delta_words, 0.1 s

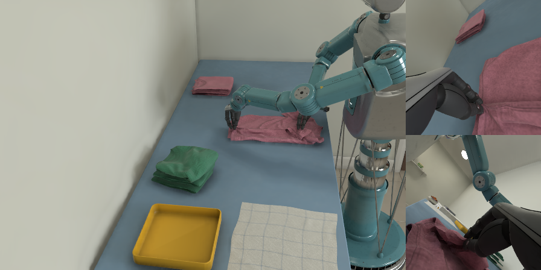R 391 912 1553, -34 64 -69, -29 -77 -58, 0, tips 16 36 124, 21 49 125, 4 47 126. L 99 930 1616, 1 100 -2, 49 -2 -87, 0, tips 15 -38 125, 21 -50 126, 4 -47 124. Base. Camera 966, -2 52 86, 100 4 0

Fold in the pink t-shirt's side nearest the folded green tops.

R right 0t504535482i497477488m501488493 L left 1 down 3 away 2 tipnear 1 open 1t505462480i497526486m501509494
